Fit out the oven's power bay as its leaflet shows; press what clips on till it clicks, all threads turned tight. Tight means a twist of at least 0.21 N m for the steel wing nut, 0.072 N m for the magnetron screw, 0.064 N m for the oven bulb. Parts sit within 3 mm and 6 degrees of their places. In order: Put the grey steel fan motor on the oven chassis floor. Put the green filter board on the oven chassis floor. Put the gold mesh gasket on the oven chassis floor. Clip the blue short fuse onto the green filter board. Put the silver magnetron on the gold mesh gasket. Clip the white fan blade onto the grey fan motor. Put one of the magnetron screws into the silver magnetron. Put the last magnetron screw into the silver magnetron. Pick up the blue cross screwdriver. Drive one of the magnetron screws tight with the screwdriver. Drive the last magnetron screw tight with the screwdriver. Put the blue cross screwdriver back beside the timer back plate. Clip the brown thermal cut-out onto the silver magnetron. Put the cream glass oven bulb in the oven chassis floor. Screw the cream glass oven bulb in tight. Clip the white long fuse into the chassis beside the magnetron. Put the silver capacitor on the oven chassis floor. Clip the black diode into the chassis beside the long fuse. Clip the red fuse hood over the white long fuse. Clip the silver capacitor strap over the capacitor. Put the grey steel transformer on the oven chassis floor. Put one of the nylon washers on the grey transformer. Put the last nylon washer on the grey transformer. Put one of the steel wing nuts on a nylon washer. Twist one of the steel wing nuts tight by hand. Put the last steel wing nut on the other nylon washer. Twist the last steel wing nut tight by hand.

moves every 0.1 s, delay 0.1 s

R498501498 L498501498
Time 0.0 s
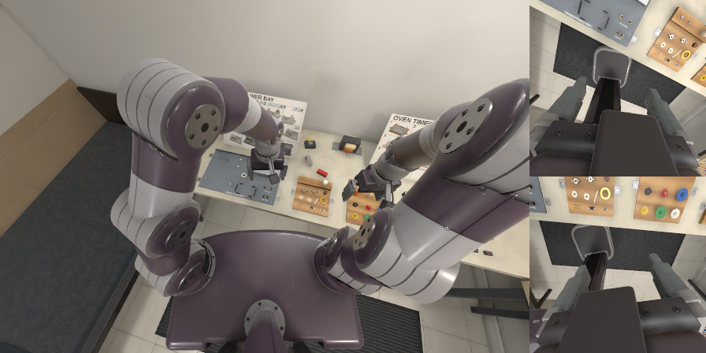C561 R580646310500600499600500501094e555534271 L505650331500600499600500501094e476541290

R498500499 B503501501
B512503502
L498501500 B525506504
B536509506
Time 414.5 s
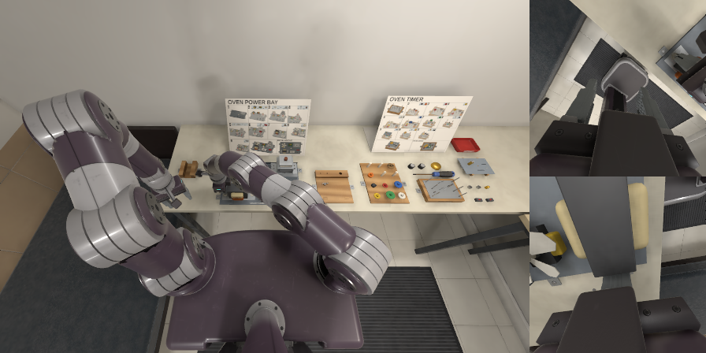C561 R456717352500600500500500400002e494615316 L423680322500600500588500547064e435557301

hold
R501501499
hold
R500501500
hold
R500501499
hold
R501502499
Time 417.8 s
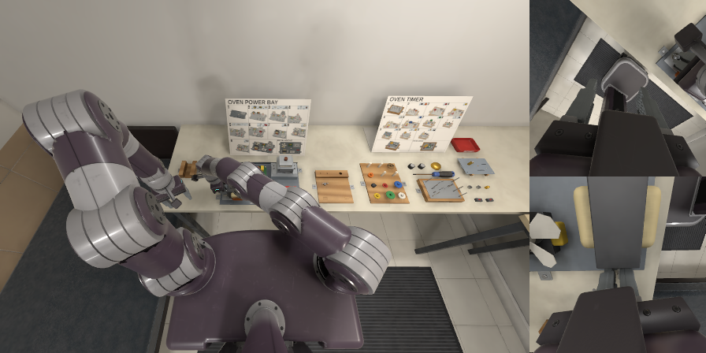C561 R456717352512599500524497403011e492623313 L423680322500600500588500547064e435557301

R501501499493444500500
R501501499493444501500
R502501499493444501500
R502500499493443500500
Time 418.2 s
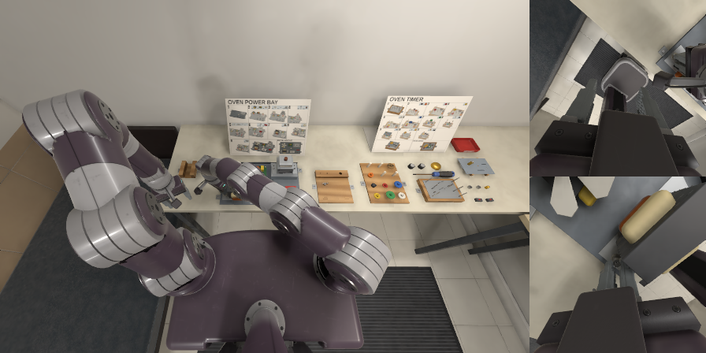C561 R456717352512599500587489452011e492623313 L423680322500600500588500547064e435557302

R501500499494443500500
R500501499494443501500
R501501499493444500500
R501501499493444500500
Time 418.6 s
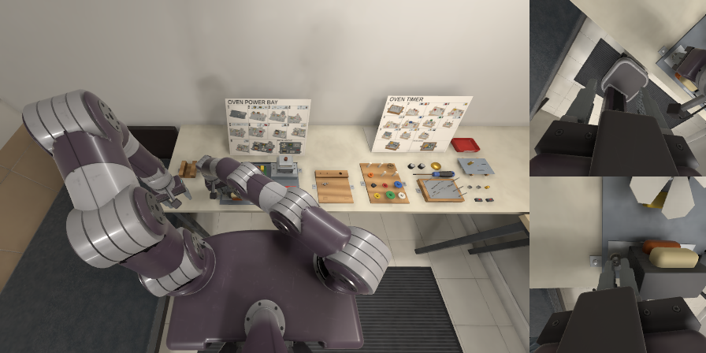C561 R456717352512599500593489536011e492623313 L423680322500600500588500547064e435557301

R502501499494443500500
R502500500494445501500
R501500499494453500500
R500501499496463500500
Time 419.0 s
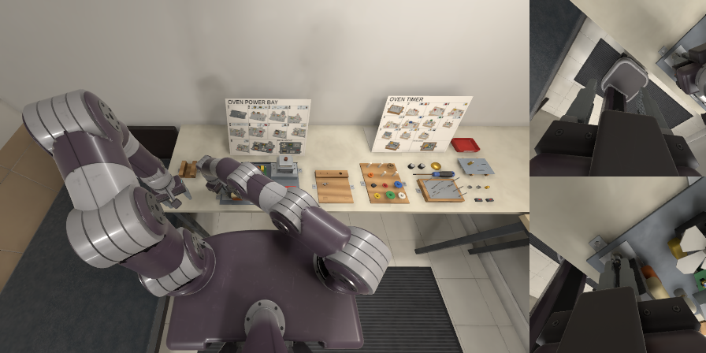C561 R456717352512599500534496594011e492623314 L423680322500600500588500547064e435557301

R501503499498479500500
R501504499
R501506499
R501506499501504501500
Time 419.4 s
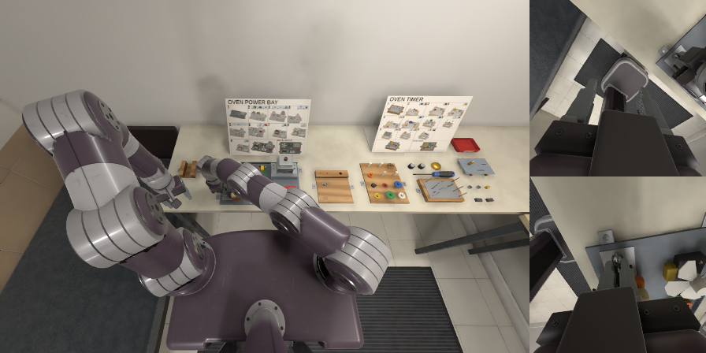C561 R456718352513599500500500600011e493624313 L423680322500600500588500547064e435557302

R501504499502516501500
R501501499504530500500
R500500499505542500500
R500500499506550500500
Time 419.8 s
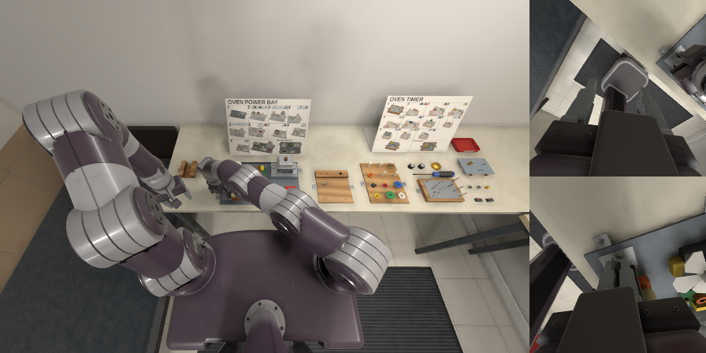C561 R456720352512599500524497597011e493626313 L423680322500600500588500547064e435557301

R501500499506553500497
R501500499506553500500
R502501499506553500500e499498501
R502501499506553500504
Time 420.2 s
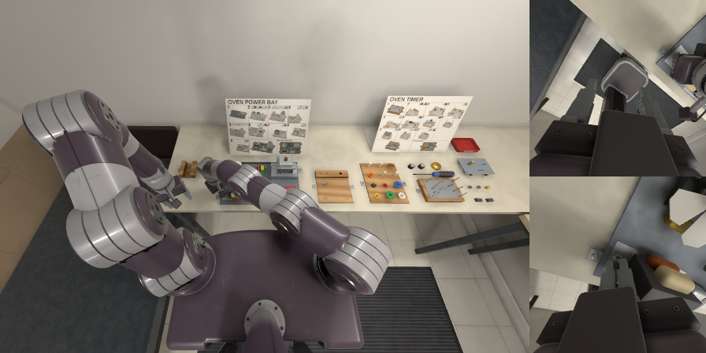C561 R456719351512599500584489553007e493626313 L423680322500600500588500547064e435557302

R502501499506554500500
R501501500506554500500
R501501500506553500500
R502501499506553500500
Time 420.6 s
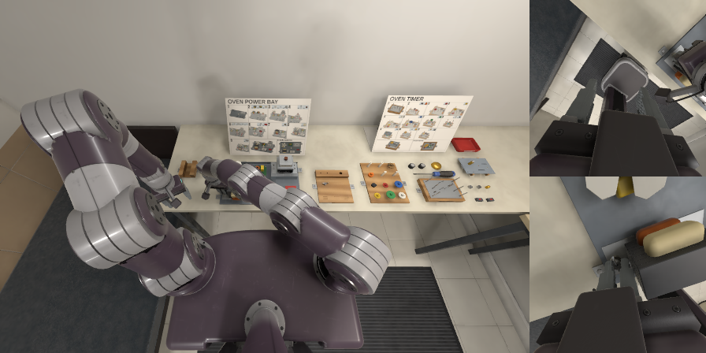C561 R456719352512599500596488475012e493625313 L423679322500600500588500547064e435556301

R502501499506553500500
R502501498506552499500
R502501498506545499500
R501500499504534500500
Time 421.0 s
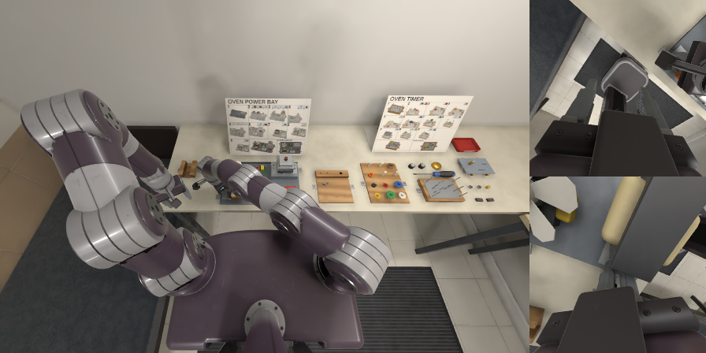C561 R456719352512599500549494413012e493626313 L423679322500600500588500547064e435556301

R501500499502519501500
R501500499501506500500
R501500499500500500497
R500500498500500500500
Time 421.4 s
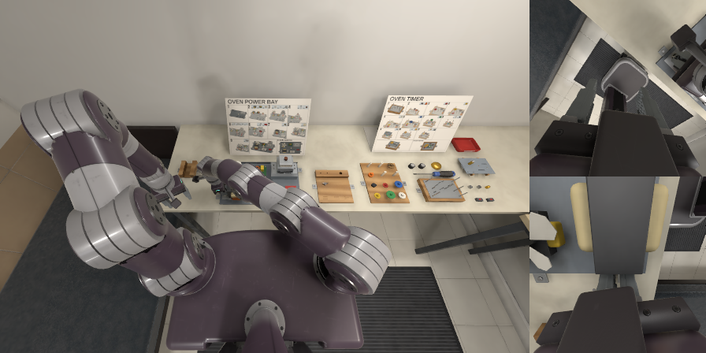C561 R456719352512599500518498402012e493625313 L423679322500600500588500547064e435556301

R500501499500500500504
R501501499
hold
hold
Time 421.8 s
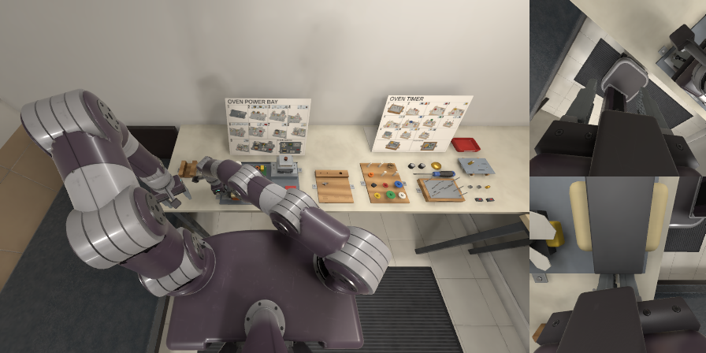C561 R456719351512599500519497402011e493626313 L423679322500600500588500547064e435556301

hold
R501499499500499500500
R502498499
R502499498500499500500
hold
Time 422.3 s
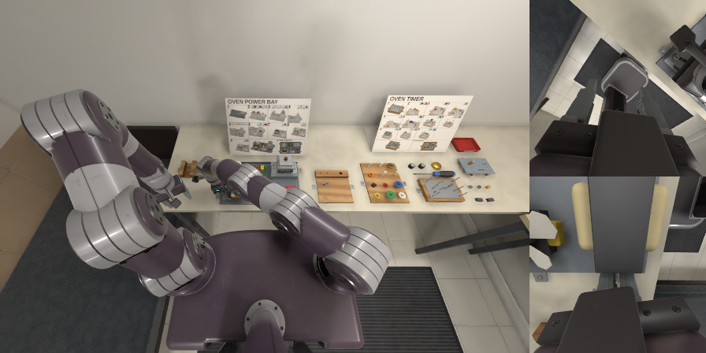C561 R457718351512599500520497402011e493624313 L423679322500600500588500547064e435556301

hold
hold
R499498500500500502500
R498496500501500503500
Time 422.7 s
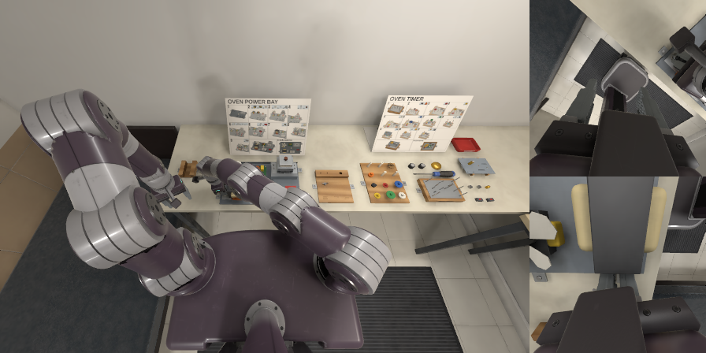C561 R456718351512599500520497402011e493624313 L423679322500600500588500547064e435556301

R499494500501500503500
R501494499500500503500
R501496499
hold
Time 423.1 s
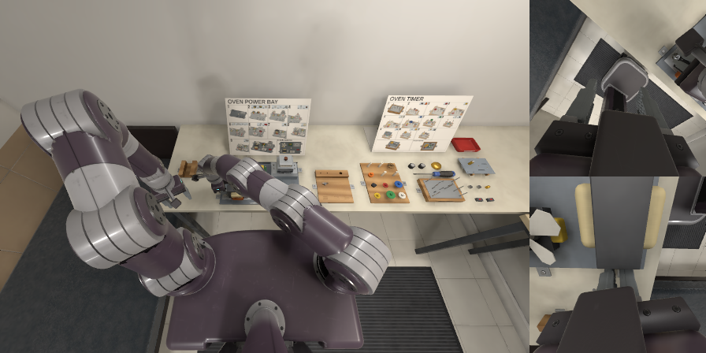C561 R456716352508600500520499402011e493618314 L423679322500600500588500547064e435556301

hold
hold
R502500498
R503500497 B502502500
R505501496 B503504500
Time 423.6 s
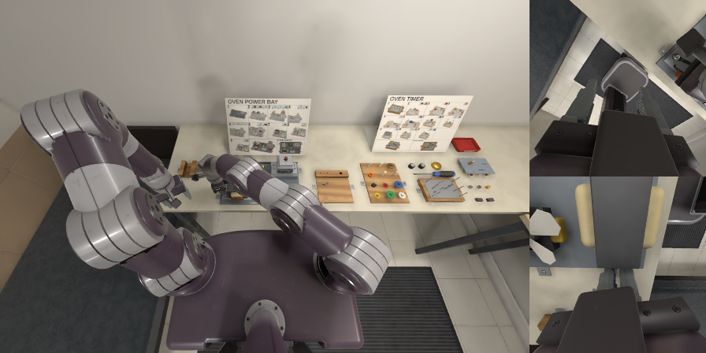C561 R456716351508600500520499402011e493618314 L423679322500600500588500547064e435556301

R505501495 B505506499
R507501493 B507508499
R509501492 B508509499
R509500491 B508510499
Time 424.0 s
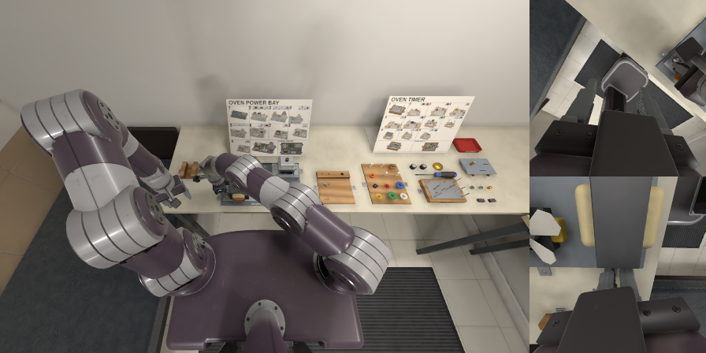C561 R458716349508600500520499402011e492614315 L423679322500600500588500547064e435557302

R511500490500499500500 B509511498
R511500489 B510511498
R511500489 B509511498
R511499489 B508511499
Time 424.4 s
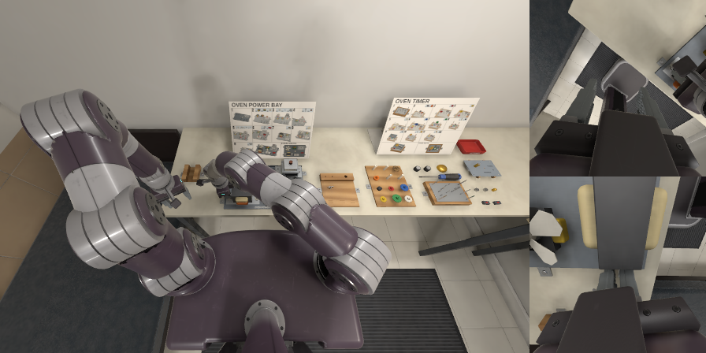C561 R462716345507600500521499402011e493608313 L423679321500600500588500547064e435556300

R510498487 B507511499
R509498486 B506510499
R508498487 B505508499
R507498490 B505506500
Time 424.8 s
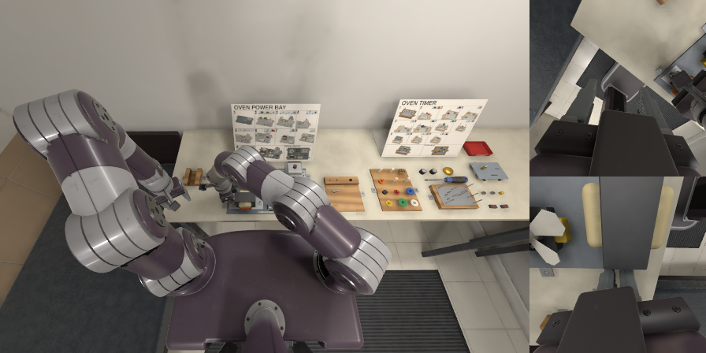C561 R466716337507600500521498402011e493602306 L423679317500600500588500547064e435555293

R506499493 B505504500
hold
R503500498
hold
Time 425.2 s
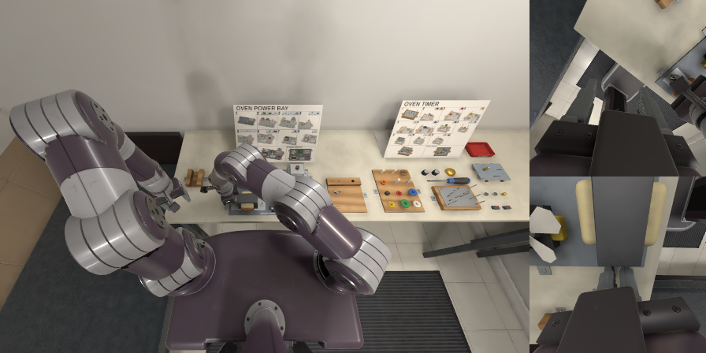C561 R468715334507600500521498402011e493600305 L424678316500600500588500547064e436554293

hold
hold
R501501499
hold
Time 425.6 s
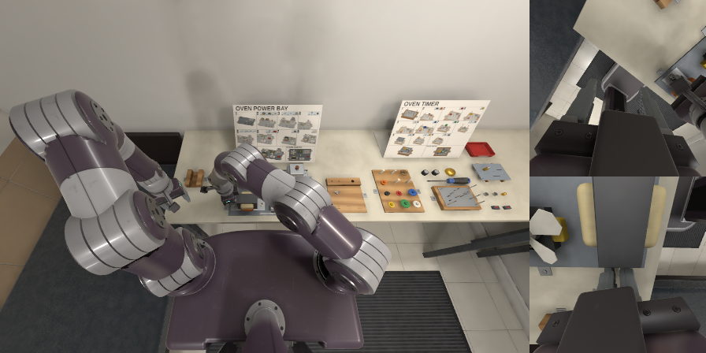C561 R468715334507600500521498402011e493600306 L423678316500600500588500547064e435554293

hold
hold
hold
R502502497
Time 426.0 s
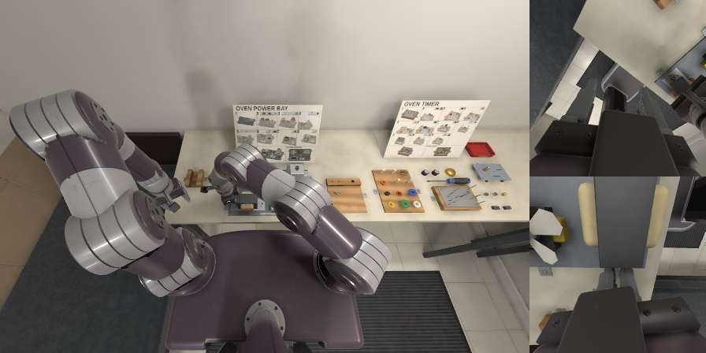C561 R468715334507600500521498402011e493600305 L423678316500600500588500547064e435554293

R502504496
R502502496500500497500
R502499497500498494500
R502498498499486495500
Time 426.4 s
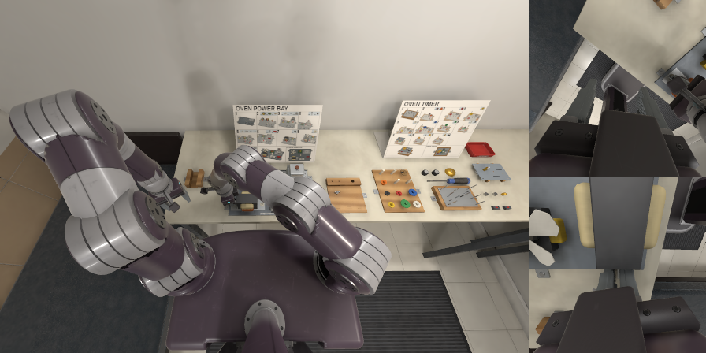C561 R468716333510599500522497402011e492601305 L423678316500600500588500547064e435554293

R502498498497472498500
R502499498495460499500
R502500499494452500500
R502501499493449500500
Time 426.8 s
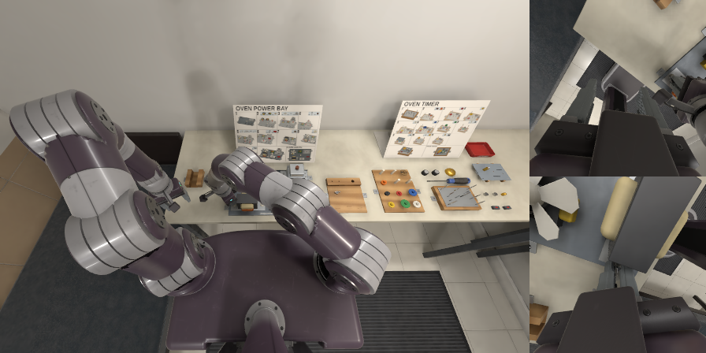C561 R468715333514599500563491423011e491601304 L423678316500600500588500547064e435554293

R501500498493448500500
R501500498493448500500
R501500498493449500500
R502501499493449500500
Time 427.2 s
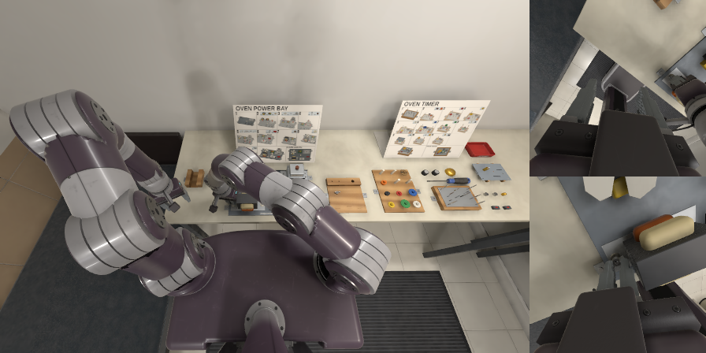C561 R468715333514599500599486491011e491602304 L423678316500600500588500547064e435554293

R502501499493449500500
R502500498493449500500
R501500498493448501500
R501500498494448501500
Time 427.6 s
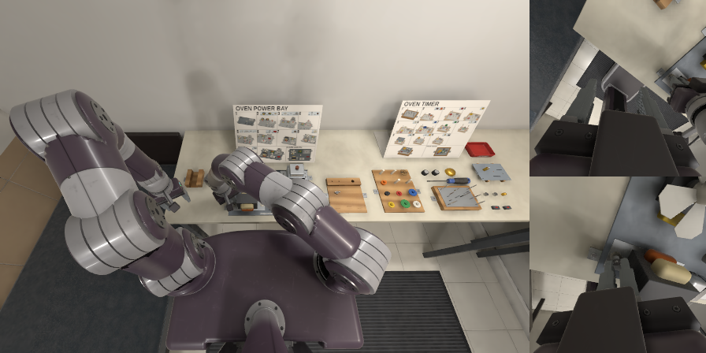C561 R468716333514599500576489564011e491602305 L423678316500600500588500547064e435554293

R502501498494449500500
R502501498493448500500
R501500499493449500500
R501500499495456500500
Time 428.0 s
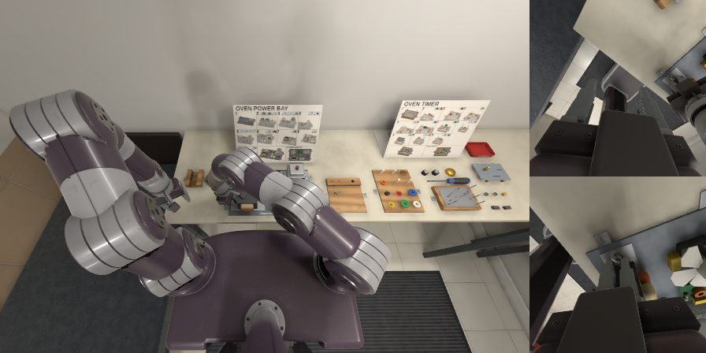C561 R468716334514599500509499600011e491602305 L423678316500600500588500547064e435554293

R502501498496465500500
R502503498498480500500
R502504498
R502505498
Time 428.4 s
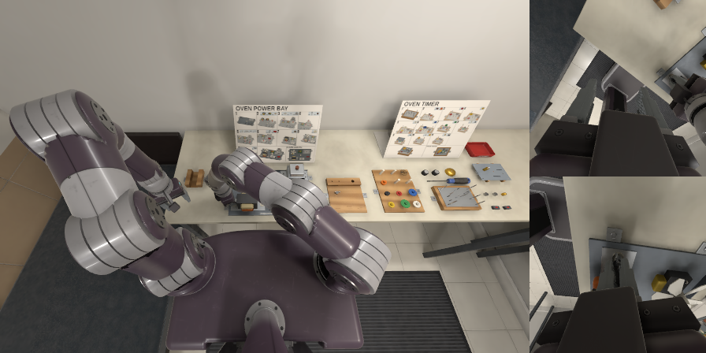C561 R468716334514599500467504594011e491602305 L423678316500600500588500547064e435554293

R502506498500503500500
R501504498502514500500
R501501498504528500500
R502500498506540500500
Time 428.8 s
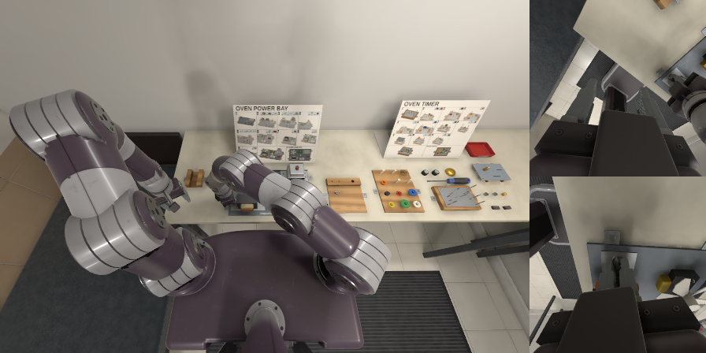C561 R468718333514599500481503598011e491604305 L423678316500600500588500547064e435554293

R502500499507548500500
R502500498507551500500
R502500498507551500497
R502500498507552500500
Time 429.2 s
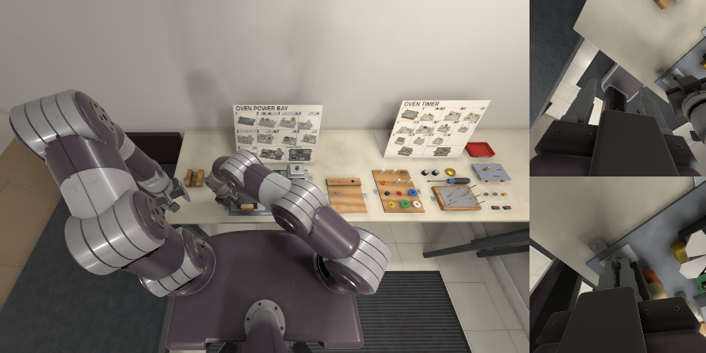C561 R468718334514599500550493587012e491604304 L423678316500600500588500547064e435554293

R501500498507552500500
R501500498507552500503
R501500498507551500500
R501500499507551501500
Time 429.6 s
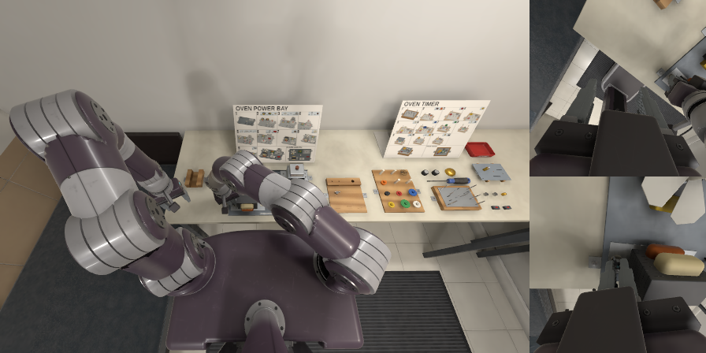C561 R468718333514599500596486525011e491605304 L423678316500600500588500547064e435554293

R502500498507551501500
R502500498507552500500
R502501498507552500500
R502501498507552500500
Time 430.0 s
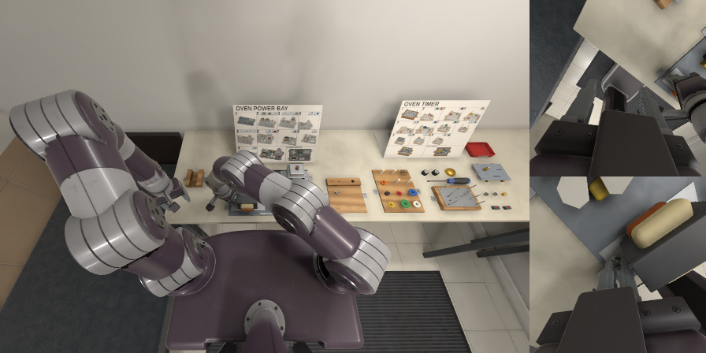C561 R468718334514599500586488450011e492605304 L423678316500600500588500547064e435554293

R502500498507550500500
R502500498506544500500
R502500498505535500500
R502500498503520500500
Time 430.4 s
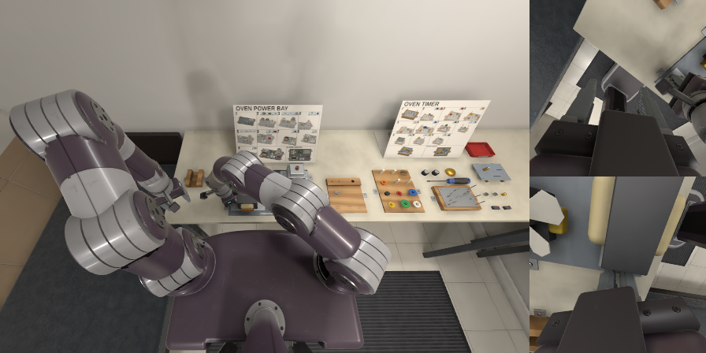C561 R468718333514599500533495406011e492605304 L423678316500600500588500547064e435554292

hold
hold
R501495498500497500500
R501491498499493500500
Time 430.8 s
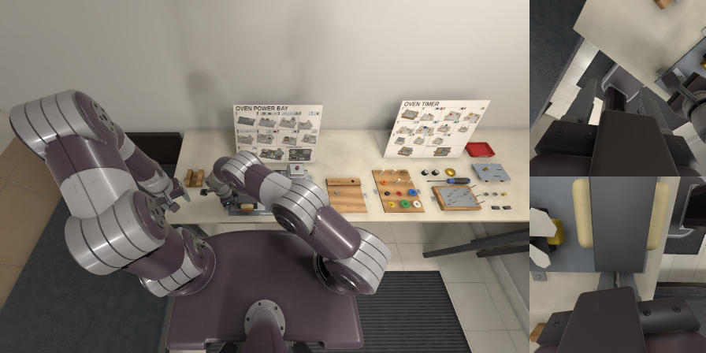C561 R468718333514599500524497403011e492604304 L423678316500600500588500547064e435554292

R501492499498484500500
R501496499497474500500
R501499499495461500500
R501501498494451500500
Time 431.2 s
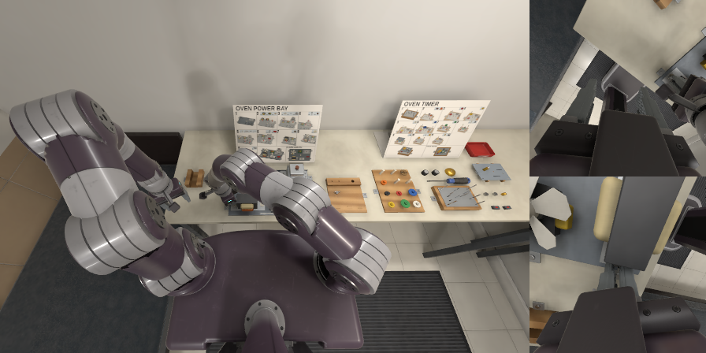C561 R468715334514599500551493414011e492602304 L423678316500600500588500547064e435554293

R502501498493447500500
R502500498493446500500
R502500499493446500500
R501500499493445500500
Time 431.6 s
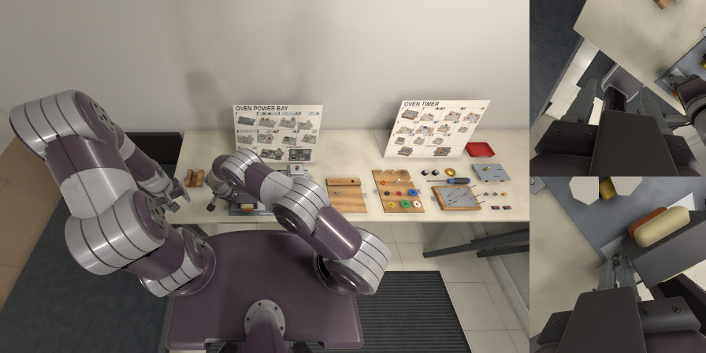C561 R468716334514599500597487478011e492602304 L423678316500600500588500547064e435554293

R502501498493445500500
R502501498493446500500
R501500498493446500500
R501500498493446500500
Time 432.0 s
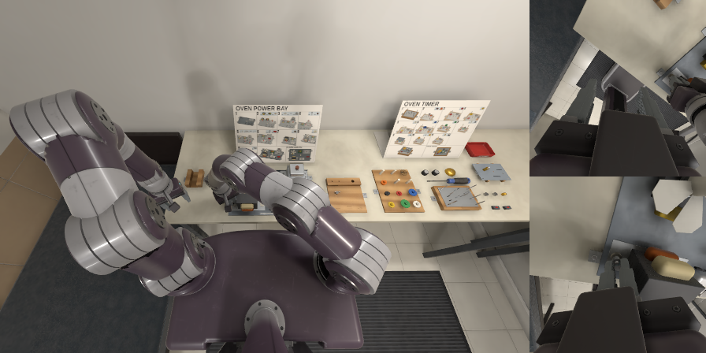C561 R468716334513599500575490565011e492602304 L423678316500600500588500547064e435554293

R502500498493445500500e500508509 Le499506509
R502500499493446500500
R502501499493446500500
R502501498493447500500
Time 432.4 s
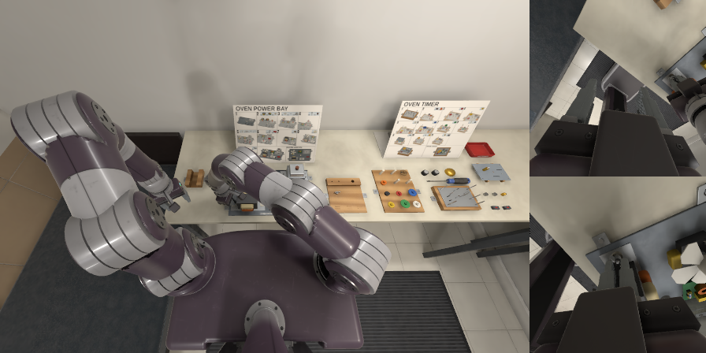C561 R468716334514599500513498599011e491602305 L423679316500600500588500547064e435554292

R501500498494453500500
R501500498496463500500
R501502498498479500500
R502504498
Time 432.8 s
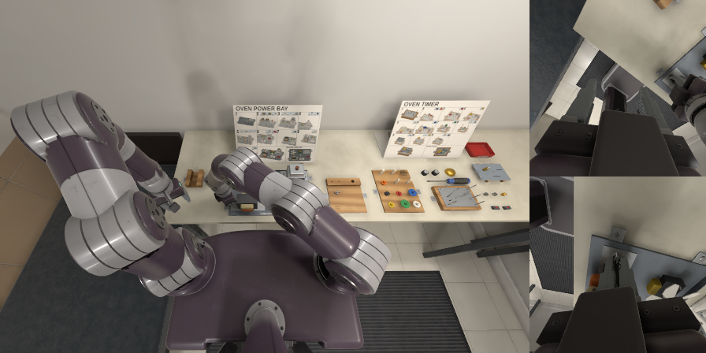C561 R468716334514599500452507588011e491602305 L423679316500600500588500547064e435554292

R502506499
R502506499501503500500
R502503498502515500500
R502501498504529500500
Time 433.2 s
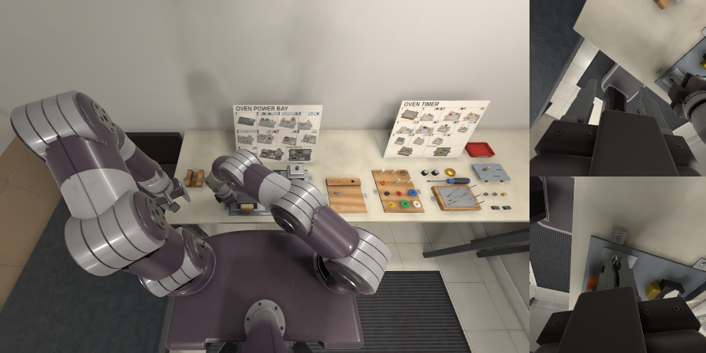C561 R468718334514599500454506589011e491604305 L423679316500600500588500547064e435554292

R501500498506542500500
R501500498507551500500
R501500498508554500500
R502500498508554500500
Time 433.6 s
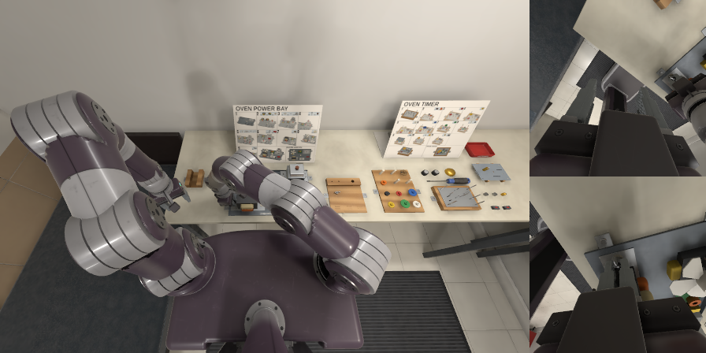C561 R468719334514599500518497598011e491604305 L423679316500600500588500547064e435554292

R502500498507554500500
R502500498507555500500
R502501498507554500500
R502501498508554500500
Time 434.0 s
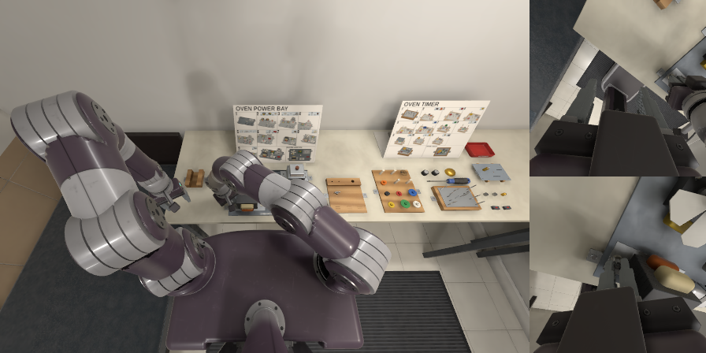C561 R468719334514599500584488553011e491605304 L423679316500600500588500547064e435554292

R502500498508554500500
R501500499507554501500
R501500499507555501500
R502500499508555500500
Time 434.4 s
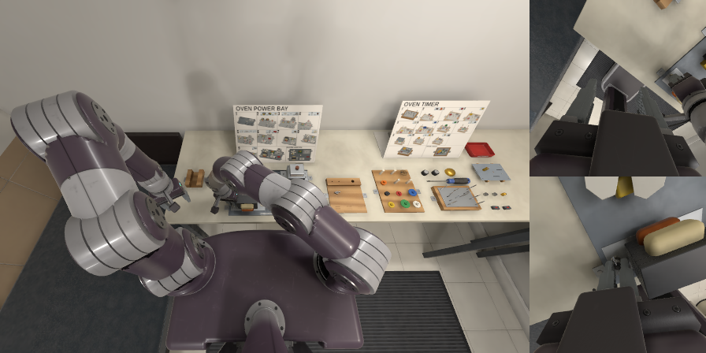C561 R468719334514599500592487464011e492605305 L423679316500600500588500547064e435554293

R502500498508554500500
R501500498508553500500
R501500498506546500500
R501500498505537500500
